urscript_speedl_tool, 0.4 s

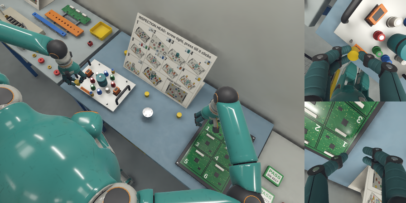R 247 775 275, 1 100 0, -100 1 1, 30, tips 0 -24 145, 12 23 147, -12 23 147. L -349 820 496, 0 100 1, 100 0 8, 13, tips 0 14 145, 12 -16 146, -12 -17 146. Base. Camera 897, 2 90 43, 100 -2 0

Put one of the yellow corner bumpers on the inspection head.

speedl(in_tool([0.000, 0.000, 0.000, 0.00, 0.00, 0.00]), a=5) # right
rq_move(195) # right
set_thumb([0.000, 0.000, 0.000]) # right
set_index([0.000, 0.000, 0.000]) # right
set_middle([0.000, 0.000, 0.000]) # right
speedl(in_tool([0.020, -0.024, 0.035, 0.00, 0.00, -0.01]), a=5) # left
rq_move(255) # left
set_thumb([0.000, 0.000, 0.000]) # left
set_index([0.000, 0.000, 0.000]) # left
set_middle([0.000, 0.000, 0.000]) # left
set_base([0.000, 0.000, 0.000])
